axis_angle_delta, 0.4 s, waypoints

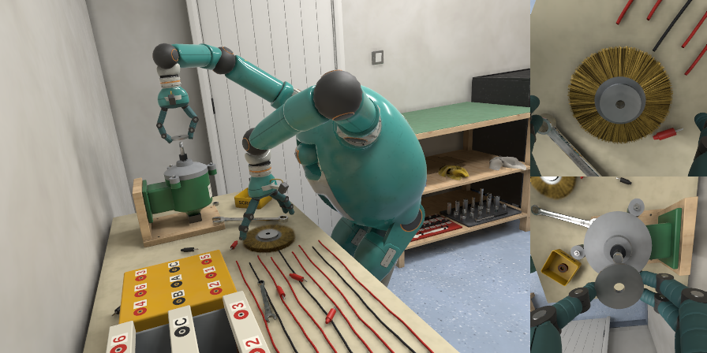R 548 -33 1084, 1 0 -100, 100 -5 1, 45, tips 0 -31 145, 12 32 146, -12 31 146. L 374 225 845, 0 0 -100, 86 50 0, 126, tips 0 93 134, 12 -92 135, -12 -92 135. Base. Camera 613 1166 1282, -25 -92 -29, -95 29 -12

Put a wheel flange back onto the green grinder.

right position: 0.1 3.0 -0.1; rotation: 0.29 -0.96 0.02 1.8; gripper: 3.0; thumb: 0.0 1.6 -0.5; index: 0.0 -1.4 -0.3; middle: 0.0 -1.3 -0.3
left position: 0.0 0.0 0.0; thumb: 0.0 0.0 0.0; index: 0.0 -0.1 -0.1; middle: 0.0 0.0 0.0
